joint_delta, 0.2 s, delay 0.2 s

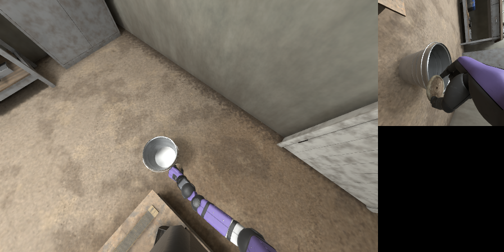R joints -11 -20 85 14 -21 -40, 325 -14 144, 22 -48 -85, 87 49 -5, 26, tips 13 16 122, 17 82 123, 7 32 70, -8 29 64, -17 31 56. Torso joints 23. Base. Camera 237 -42 1080, 24 -27 -93, -74 -67 0

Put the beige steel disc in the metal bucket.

R563646354375446351485t504532490i502471497m500500500r500500499l501499502 B500500500
